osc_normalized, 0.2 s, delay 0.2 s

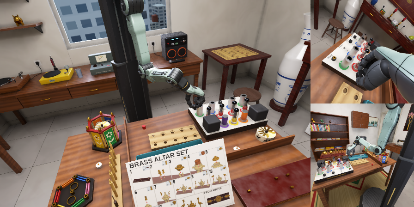R 497 69 195, 0 -1 -100, 45 89 -1, 19, tips 20 37 148, 31 75 150, 8 75 149, -13 52 67. Base. Camera 1054 -603 818, -68 47 -56, 62 78 -10

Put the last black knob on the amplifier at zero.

[-0.036, 0.302, -0.035, 0.001, -0.004, 0.145, 0.93, 0.000, 0.000, 0.000, 0.000, 0.000, 0.000, 0.000, 0.000, 0.000, 0.000, 0.000, 0.000, 0.000, 0.000, 0.000]
